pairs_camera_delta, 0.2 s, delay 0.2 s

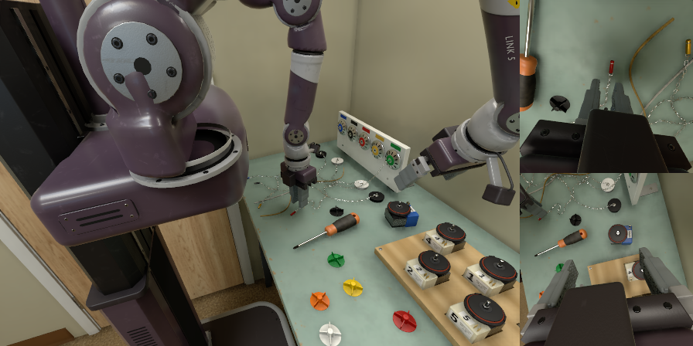R 335 8 521, -2 42 91, 98 -19 11, 94. L 117 81 762, 12 84 53, -61 -36 70, 21. Base. Camera 528, -11 -84 -53

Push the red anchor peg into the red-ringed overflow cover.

R: position x=+0 y=+0 z=+0 | L: position x=-4 y=+24 z=+11 rotation rx=-0.5 ry=-3.9 rz=-2.3 grip=-1 | base forward=+0 left=+0 turn_left=+0.0
